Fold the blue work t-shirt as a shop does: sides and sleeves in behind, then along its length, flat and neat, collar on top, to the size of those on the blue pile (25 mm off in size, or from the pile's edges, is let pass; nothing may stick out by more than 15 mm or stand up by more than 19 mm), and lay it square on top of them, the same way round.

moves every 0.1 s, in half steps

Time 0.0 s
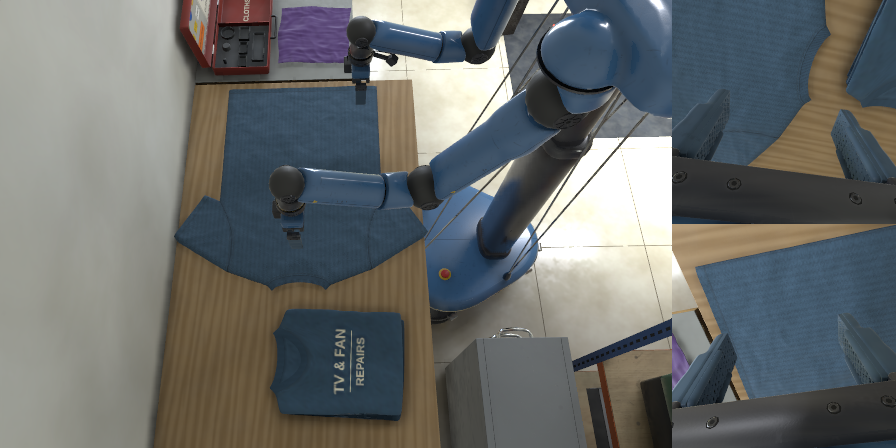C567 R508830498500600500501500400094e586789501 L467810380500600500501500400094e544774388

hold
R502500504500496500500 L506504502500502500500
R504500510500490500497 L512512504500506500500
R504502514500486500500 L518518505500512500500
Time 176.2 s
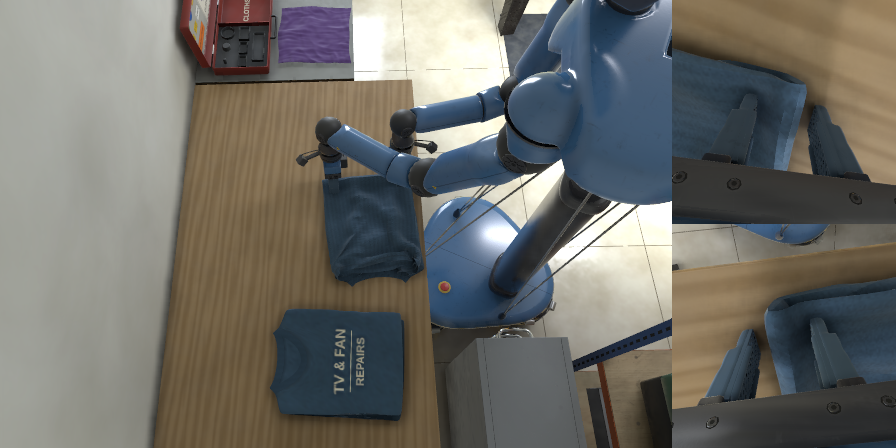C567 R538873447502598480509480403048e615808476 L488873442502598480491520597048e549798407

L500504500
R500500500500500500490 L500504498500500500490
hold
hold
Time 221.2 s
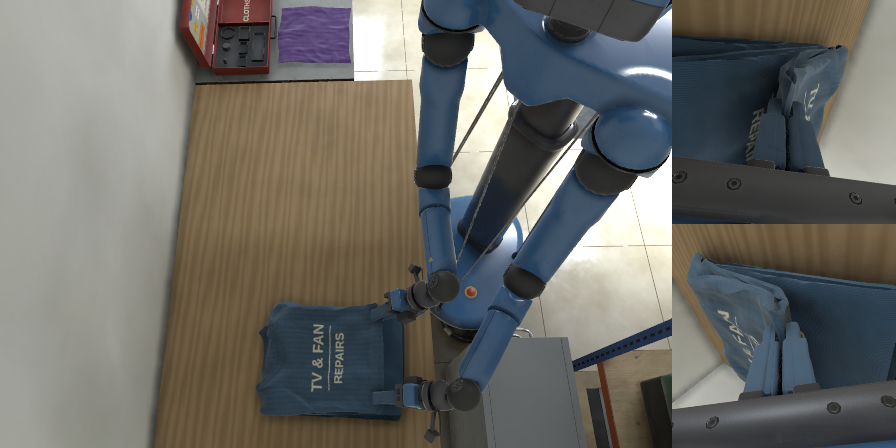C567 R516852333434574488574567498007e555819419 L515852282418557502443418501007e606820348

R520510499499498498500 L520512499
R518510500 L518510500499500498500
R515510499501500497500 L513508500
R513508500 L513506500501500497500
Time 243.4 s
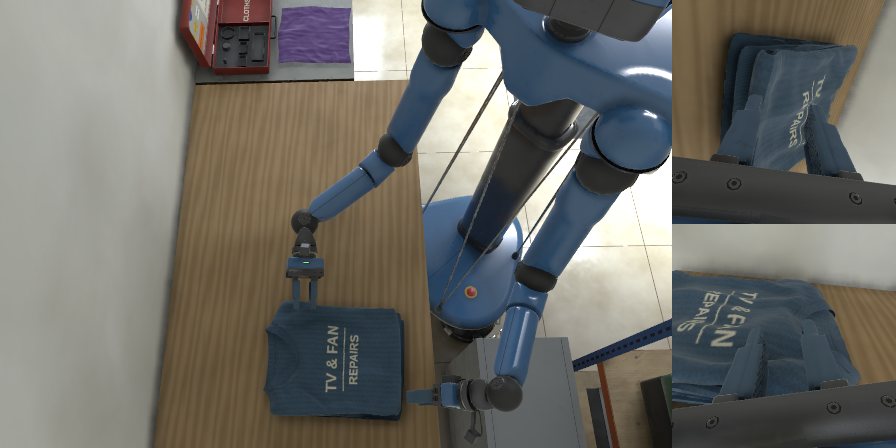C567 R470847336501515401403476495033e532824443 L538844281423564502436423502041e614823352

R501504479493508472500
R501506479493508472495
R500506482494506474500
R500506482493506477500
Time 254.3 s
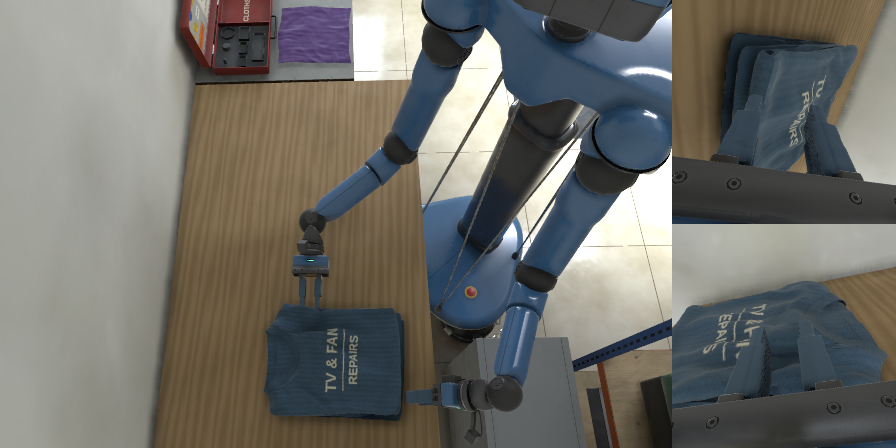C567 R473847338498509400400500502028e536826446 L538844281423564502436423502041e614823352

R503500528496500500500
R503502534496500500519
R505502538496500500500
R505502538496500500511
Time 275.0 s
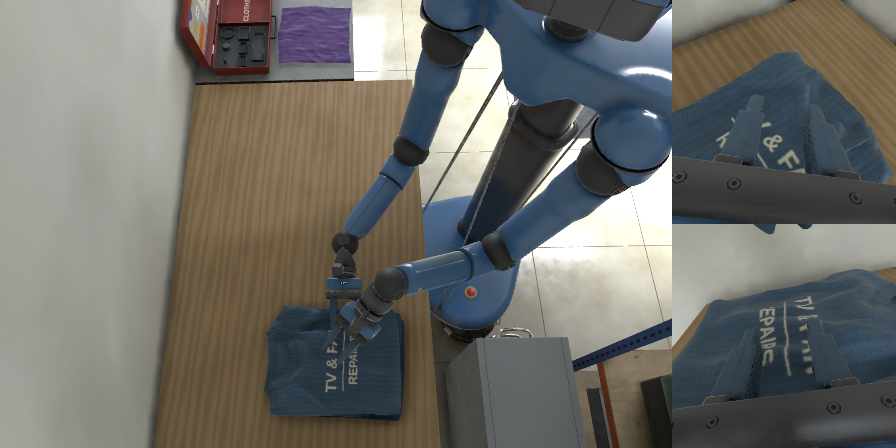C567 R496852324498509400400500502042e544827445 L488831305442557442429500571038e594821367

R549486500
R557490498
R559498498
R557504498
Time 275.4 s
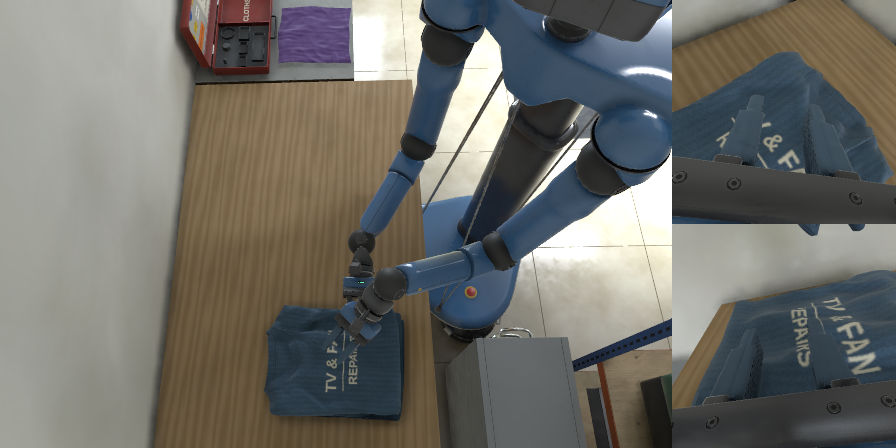C567 R508850324498509400400500502042e549828450 L489831305442557442429500571038e594821367

R553508498
R545514500
R527518500
R511522499
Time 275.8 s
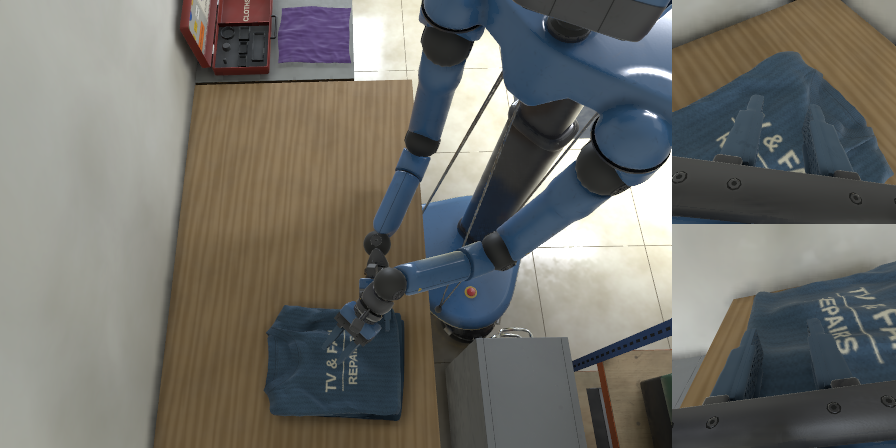C567 R517853324498509400400500502042e551828453 L489831305442557442429500571038e594821367

R502526499
R500532500
R500532500
R500526500
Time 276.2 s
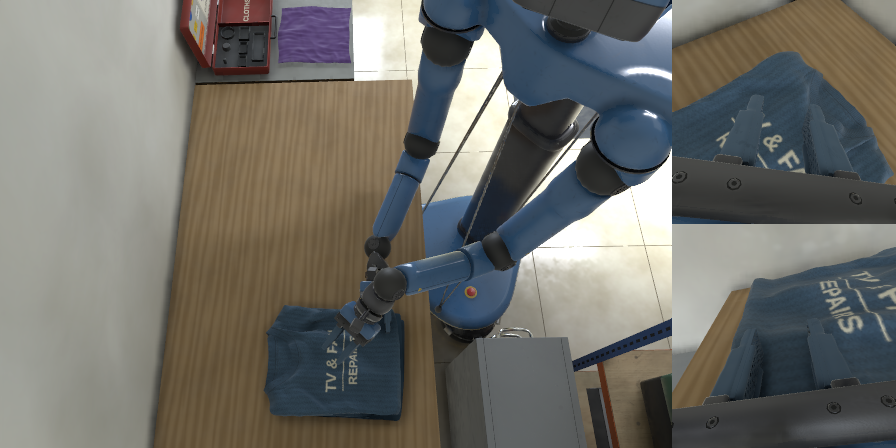C567 R518860324498508400400500502042e551828451 L488831305442557442429500571038e594821367

R500516500
hold
hold
hold
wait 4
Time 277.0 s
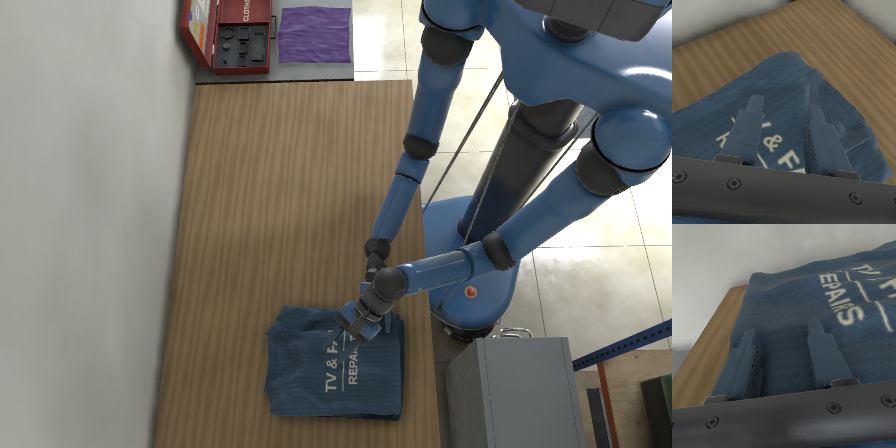C567 R518862324498508400400500502042e550828450 L489831305442557442429500571038e594821367

hold
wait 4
R500484500
R501466502
R502458504
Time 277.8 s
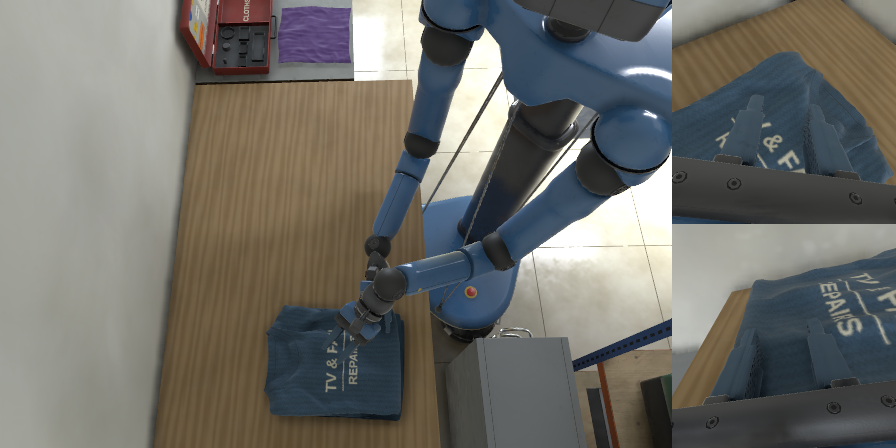C567 R518857324498509400400500502042e551828451 L488831305442557442429500571038e594821367

R498458505502498499509
R491462518
R483466533504500500517
R472468552
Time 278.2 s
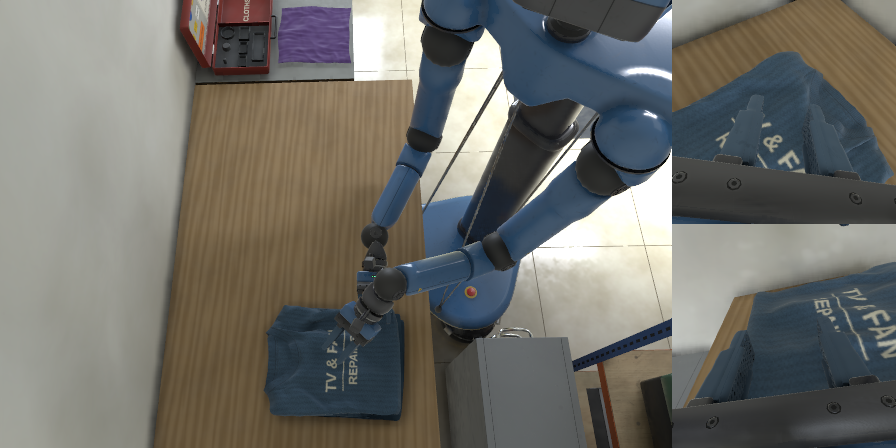C567 R515849329498511401400500502059e553829456 L489831305442557442429500571038e594821367

R465470564504500500509
R461468566504500500500
R460466564504500500507
R462464559506502499500
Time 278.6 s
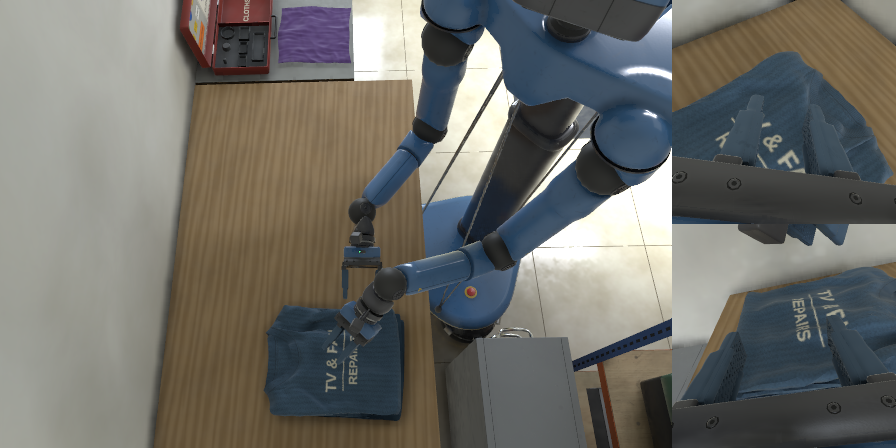C567 R506842344498515401400500502075e557829464 L489831305442557442429500571038e594821367

R464462554506502499506
R465462551504502500500
R464462549504502500506
R465462546506502499500
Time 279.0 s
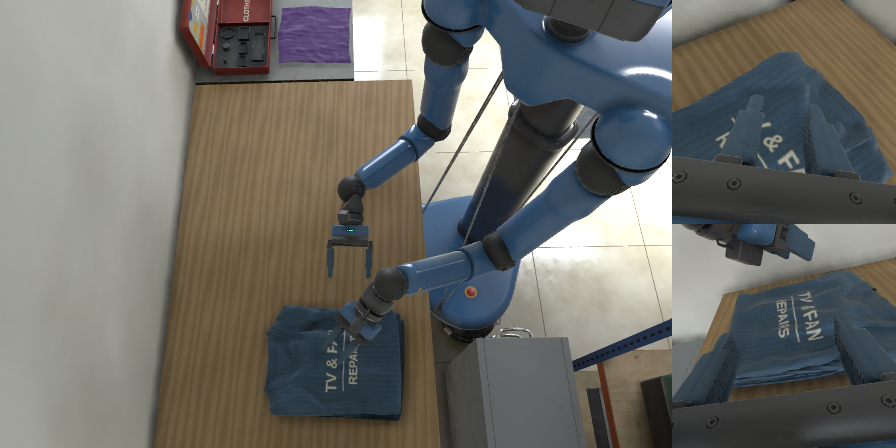C567 R498834356497520402400500503087e560829466 L489831305442557442429500571038e594822367

R468464543506502499504
R469468537505502502500
R474472533503502501503
R478476527503502501500
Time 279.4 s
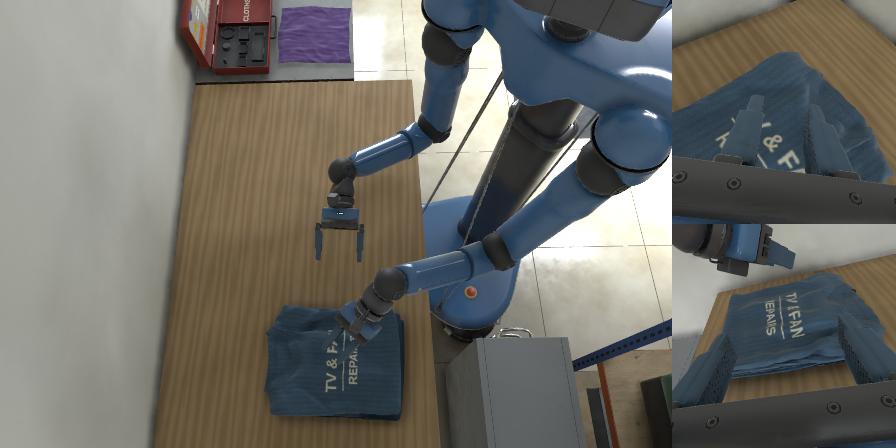C567 R492827364495523403400500505094e560829464 L489831305442557442429500571038e594821367

R481480520
R490488512502500499500
R497496504
hold
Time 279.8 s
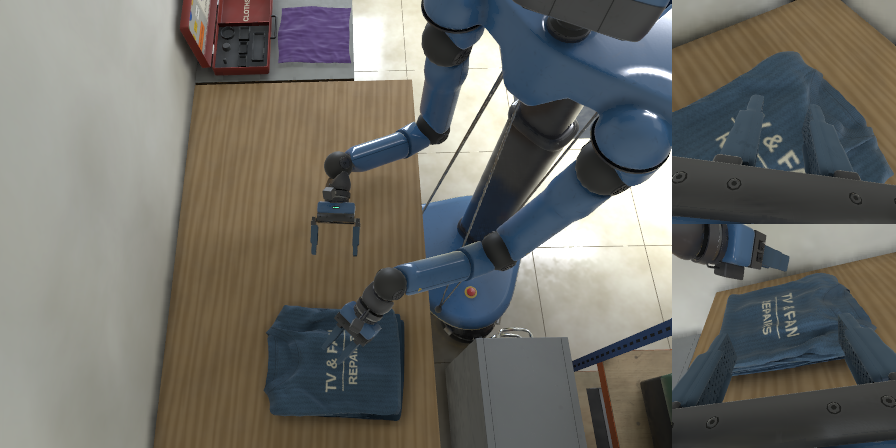C567 R490825366495524403400500505094e559829463 L489831305442557442429500571038e594821367

hold
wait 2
R500504500 L500504500
R500518500e501518502 L500518500e500518500
R501534502e501536502 L500534500e500536500
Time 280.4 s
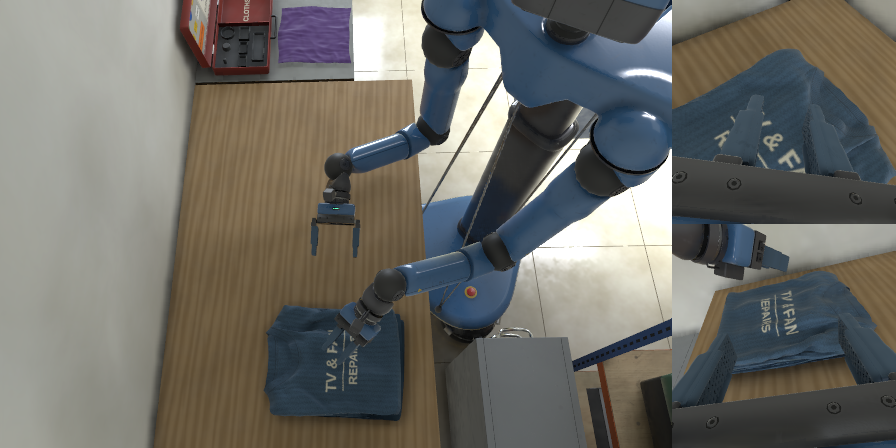C567 R490828366495524403400500505094e560830463 L489834305442557442429500571038e594823367

R500544500e503544501 L500544500e500544500
R500548500e503542501 L500546500e503542501
R502546499e503540501 L500546500e503542501
R500536500e500540500 L500536500e500540500
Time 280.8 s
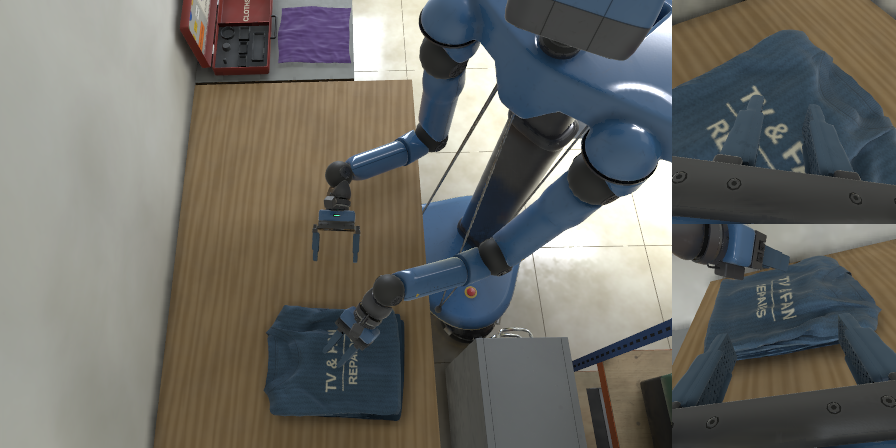C567 R490838366495524403400500505094e560839464 L488845305442557442429500571038e594832367

R500520500e497534499 L500520500e497532499
hold
hold
hold
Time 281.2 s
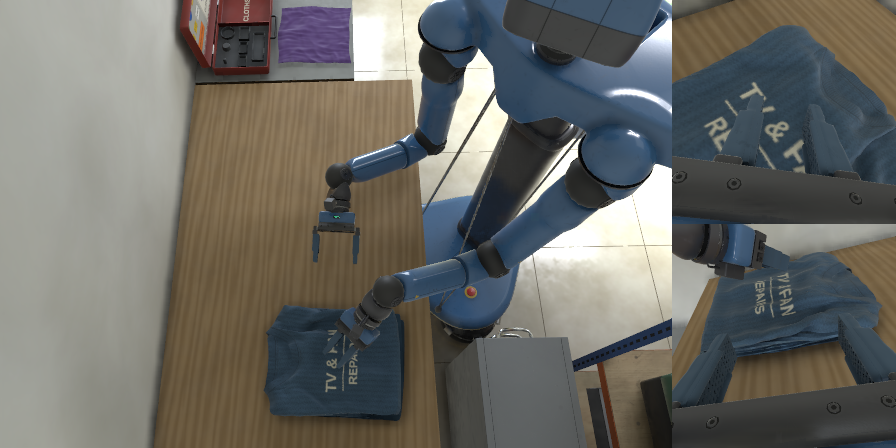C567 R490840366495524403400500505094e559844463 L488846305442557442429500571038e593836367

hold
hold
L486500485497500499500
L467500469498500501497
L458502460
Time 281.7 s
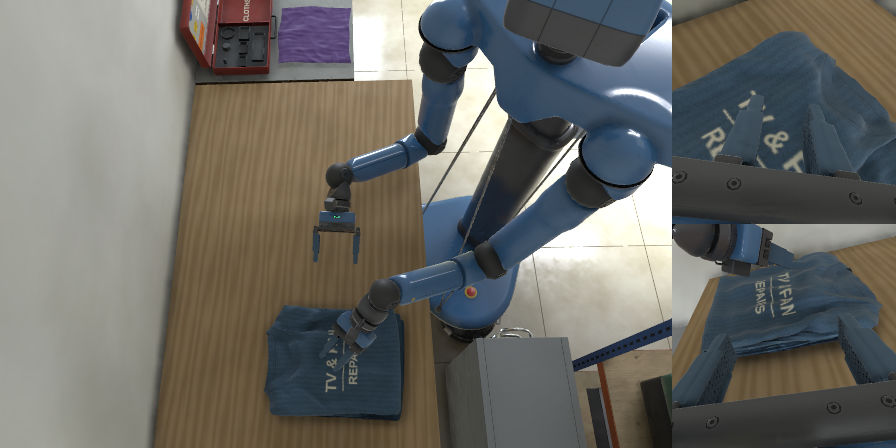C567 R490840366495524403400500505094e559844463 L485846302442556442429500571038e590835365

L455502458498498501500
L451504455496498502500
L451504455497498504500
L454506456497498504500
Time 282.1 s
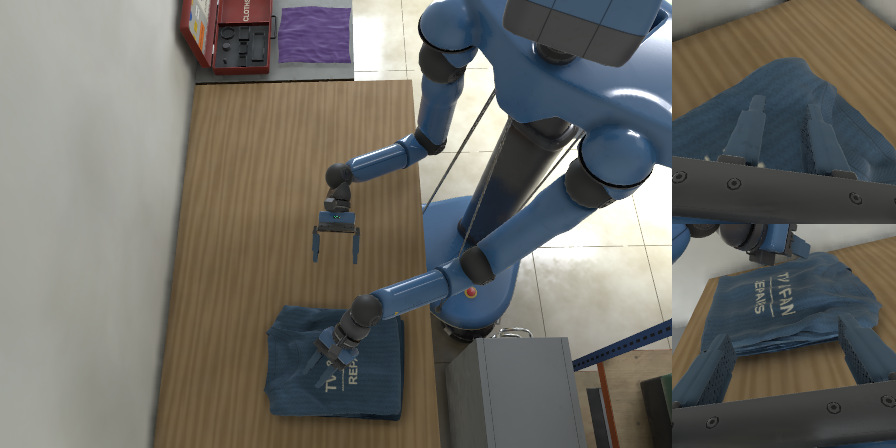C567 R490840366495524403400500505094e559844463 L474847292442555440428500570035e580828359

L457510459496498502496
L462512463497498504500
L466514468497498504500
L474516475
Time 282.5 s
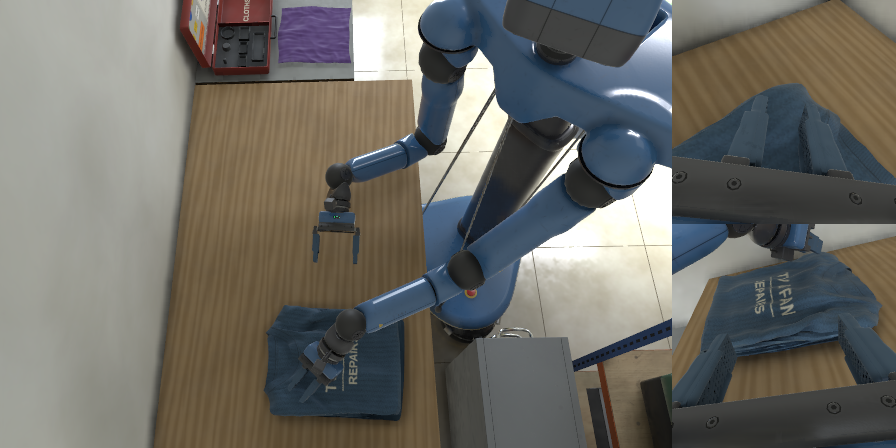C567 R490840366495524403400500505094e559844463 L466850284442553438427500569031e572820354

L480518483496498502500
L488518488
L493520495499498503497
L498528496
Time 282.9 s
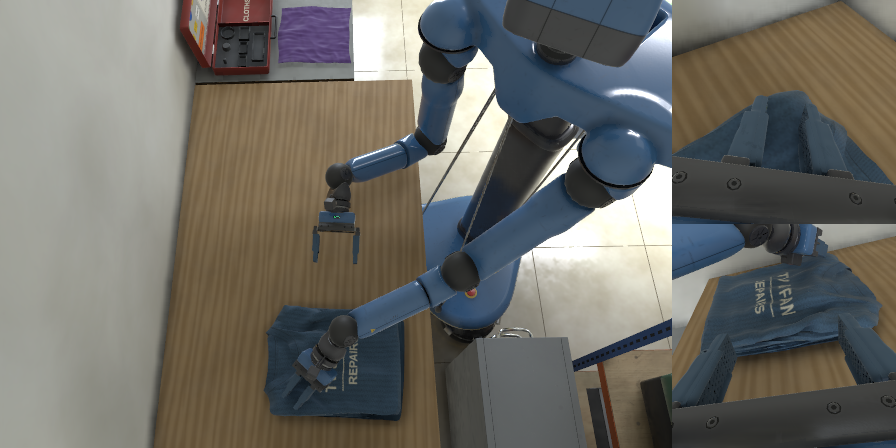C567 R490840366495524403400500505094e559844463 L462854280442550436426501567031e568816352

L500534500498500501500
L500534500
L501532502
L501520502
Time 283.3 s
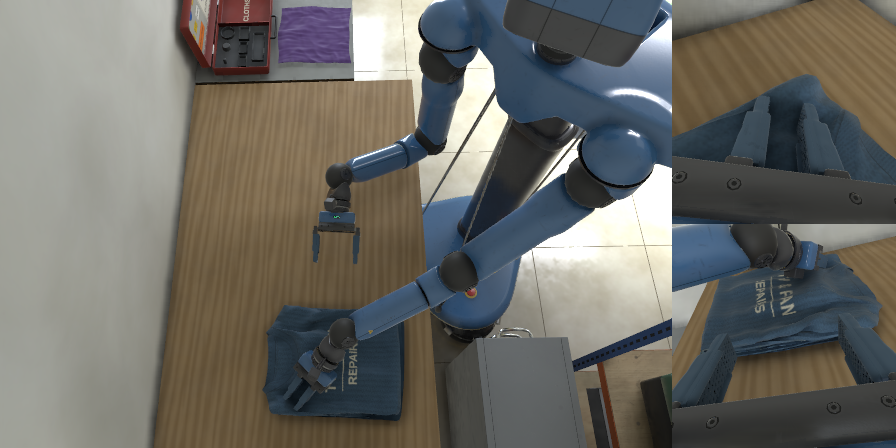C567 R490840366495524403400500505094e559844463 L462862280442550435426501567028e566814351

hold
L501504502
L503502505
L504502507
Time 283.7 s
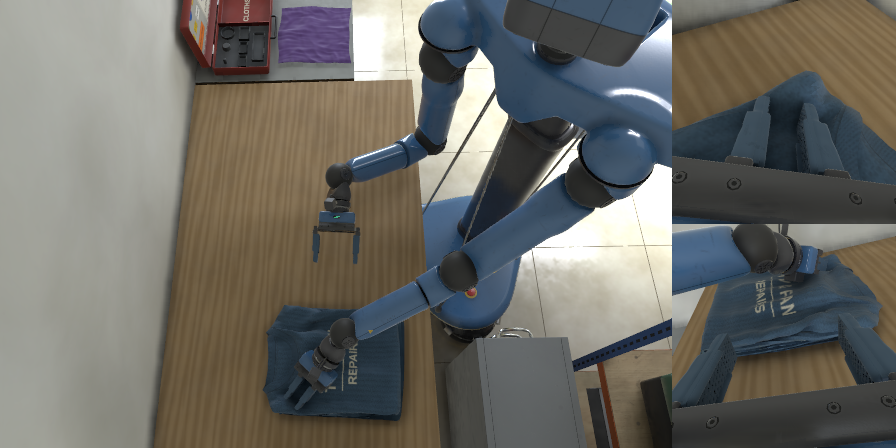C567 R490840366495524403400500505094e559844463 L462863281442550436426501567028e567814352

L504502509
L504502509
L504502507
hold
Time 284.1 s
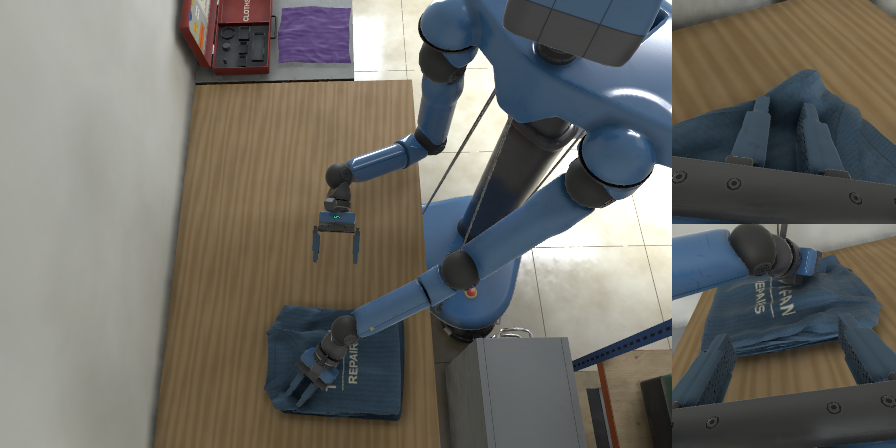C567 R490840366495524403400500505094e559844463 L463863282442550435426501567028e568816353

hold
hold
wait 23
L500488500
L500476500
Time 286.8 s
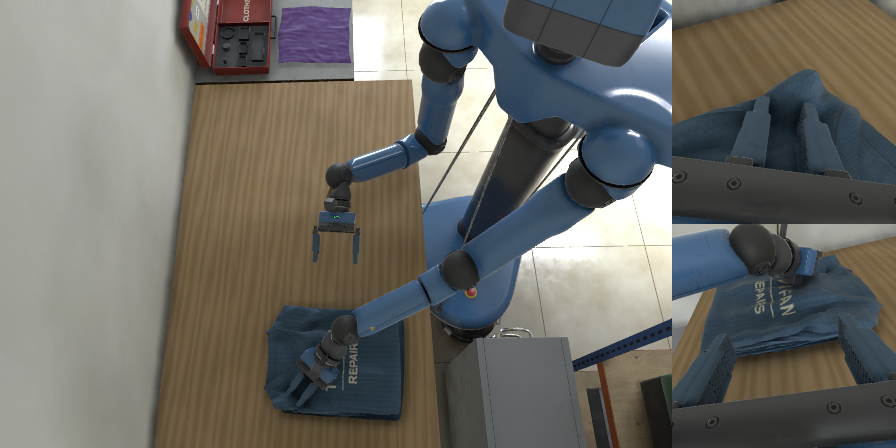C567 R490840366495524403400500505094e559844463 L463862282442550436426501567028e568817353

L500470500
L500468500
L501470502
L501472506500500500506
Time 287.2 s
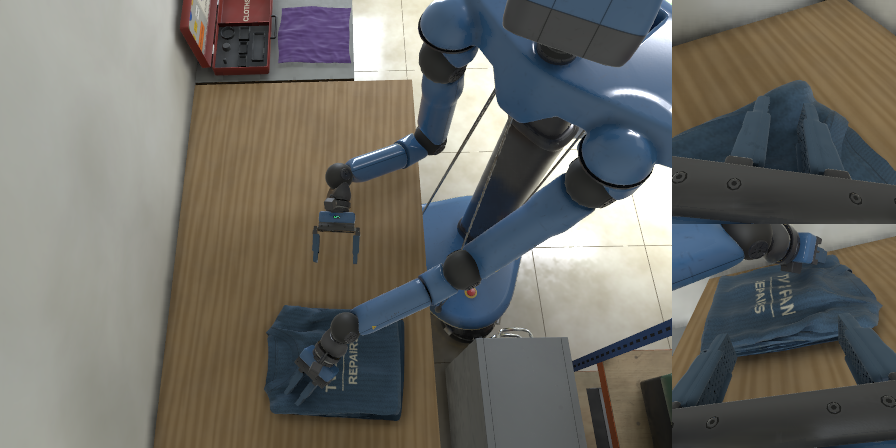C567 R490840366495524403400500505094e559844463 L463856282442550436426501567028e569818354

L503476519
L507480532500502500510
L507488541
L508498543501502502503
